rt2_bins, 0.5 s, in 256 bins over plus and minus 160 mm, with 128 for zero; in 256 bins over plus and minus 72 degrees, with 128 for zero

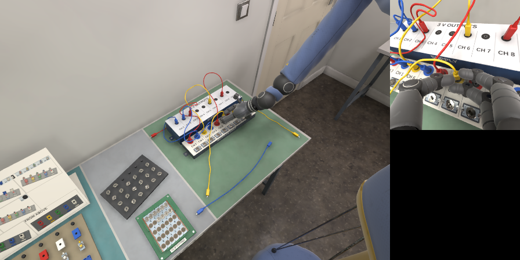R 528 -641 60, 66 -17 -73, -43 -88 -19, 0, tips 0 -11 160, 15 16 163, -15 -1 157. Base. Camera 494 119 921, 15 -60 -79, -98 -20 -4

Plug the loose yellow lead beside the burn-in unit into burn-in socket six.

0 128 128 127 128 128 128 255 128 128 128 128 128 128 128 128 128 128 128 128
